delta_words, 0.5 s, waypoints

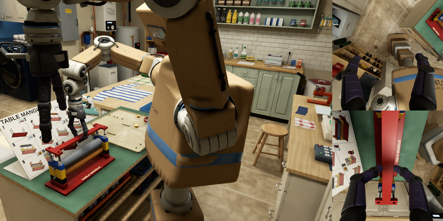R -371 529 951, 0 100 1, 88 0 -47, 21, tips 0 -18 145, 0 19 146. L -215 204 441, 0 100 0, -20 0 98, 126, tips 0 75 146, 0 -74 147. Base. Camera 725, 2 38 93, 100 -4 0

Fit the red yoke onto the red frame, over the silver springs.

R down 8 close 14t500530484i500456473 L right 0 tipaway 0 B500500500
